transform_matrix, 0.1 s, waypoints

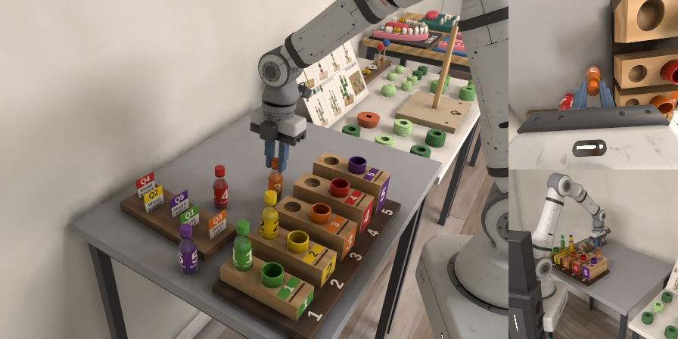R 469 -236 889, 0 0 -100, -84 54 0, 21. Base. Camera 471 610 1417, 5 -84 -54, -100 -6 1
matrix: -0.539 -0.842 0.003 0.469 -0.842 0.539 -0.003 -0.236 0.001 -0.004 -1.000 0.889; gripper: 0.021
base: 0.000 0.000 0.000

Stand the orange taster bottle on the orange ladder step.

matrix: -0.696 -0.718 0.002 0.464 -0.718 0.696 -0.004 -0.221 0.001 -0.004 -1.000 0.954; gripper: 0.017
